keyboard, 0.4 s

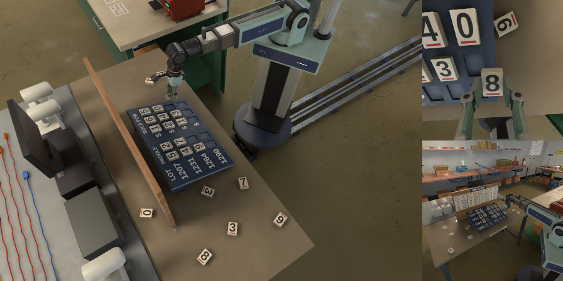R -192 1004 880, -20 97 -12, -50 0 87, 33. Base. Camera 1100, 0 85 53, 100 0 0

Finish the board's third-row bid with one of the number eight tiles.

> a2 f5 s18 k1 q1 j2 x32
